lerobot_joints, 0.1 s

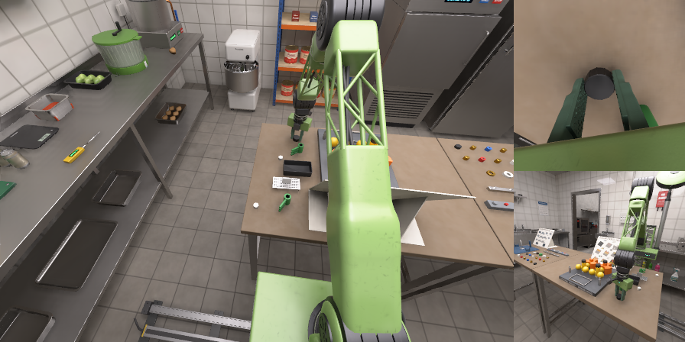R joints -7 53 96 0 31 28, 906 109 5, 0 0 -100, -35 -94 0, 35. Torso joints 715. Base. Camera 16 205 772, 64 9 -77, 13 -99 0
{"j1.pos": -7.3, "j2.pos": 52.6, "j3.pos": 96.4, "j4.pos": 0.3, "j5.pos": 30.9, "j6.pos": 27.6, "grip.pos": 33, "t1.pos": 715.2, "forward.pos": 0.0, "left.pos": 0.0, "turn_left.pos": 0.0}

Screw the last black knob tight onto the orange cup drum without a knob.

{"j1.pos": -7.3, "j2.pos": 51.3, "j3.pos": 96.5, "j4.pos": 0.3, "j5.pos": 32.1, "j6.pos": 26.8, "grip.pos": 0, "t1.pos": 715.4, "forward.pos": 0.1, "left.pos": 0.0, "turn_left.pos": 0.0}
